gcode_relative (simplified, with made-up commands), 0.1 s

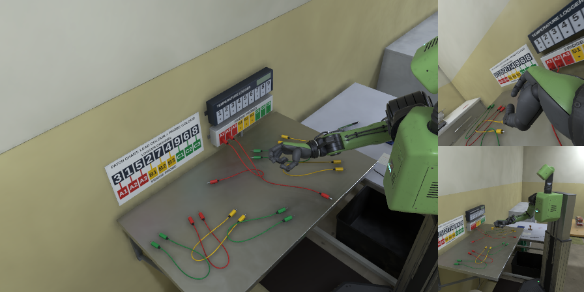R 437 -184 138, 53 80 -29, 85 -48 24, 9, tips 17 30 106, 18 64 108, 6 44 74, -10 40 66. Base. Camera 399 747 1030, 18 -74 -65, -98 -17 -8

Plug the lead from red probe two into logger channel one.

G91 G1 X0.1 Y-0.4 Z-10.0
